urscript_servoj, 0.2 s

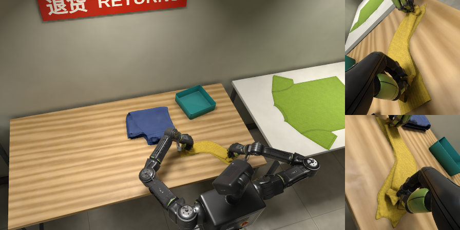R joints 44 89 -50 137 69 -48 24, 368 -266 36, 5 3 -100, 87 50 6, 0, tips 14 52 120, 20 56 125, 3 56 125, -12 51 122, -28 53 110. L joints 75 19 -69 73 99 -71 -47, 519 -20 37, 0 -5 -100, 7 100 -5, 0, tips 17 -46 121, 21 -59 125, 4 -55 123, -12 -53 121, -28 -55 110. Torso joints 297. Base. Camera -410 591 1673, 57 -30 -77, -38 -92 8
servoj([0.7596, 1.5592, -0.8790, 2.3873, 1.2067, -0.8353, 0.4206]) # right
rq_move(255) # right
set_thumb([0.014, 0.052, 0.120]) # right
set_index([0.020, 0.056, 0.125]) # right
set_middle([0.003, 0.056, 0.125]) # right
set_ring([-0.012, 0.051, 0.122]) # right
set_little([-0.028, 0.053, 0.110]) # right
servoj([1.3060, 0.3257, -1.2094, 1.2685, 1.7334, -1.2450, -0.8124]) # left
rq_move(255) # left
set_thumb([0.017, -0.046, 0.121]) # left
set_index([0.021, -0.059, 0.125]) # left
set_middle([0.004, -0.055, 0.123]) # left
set_ring([-0.012, -0.053, 0.121]) # left
set_little([-0.028, -0.055, 0.110]) # left
set_torso([0.297])
set_base([0.000, 0.000, 0.0000])

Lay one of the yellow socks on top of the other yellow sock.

servoj([0.7401, 1.5585, -0.8948, 2.3938, 1.1665, -0.8166, 0.4407]) # right
set_thumb([0.018, 0.069, 0.110]) # right
set_index([0.020, 0.041, 0.118]) # right
set_middle([0.004, 0.049, 0.122]) # right
set_ring([-0.012, 0.052, 0.122]) # right
servoj([1.2893, 0.3339, -1.2120, 1.2810, 1.7259, -1.2346, -0.8157]) # left
rq_move(254) # left
set_thumb([0.019, -0.068, 0.109]) # left
set_index([0.020, -0.041, 0.118]) # left
set_middle([0.005, -0.051, 0.122]) # left
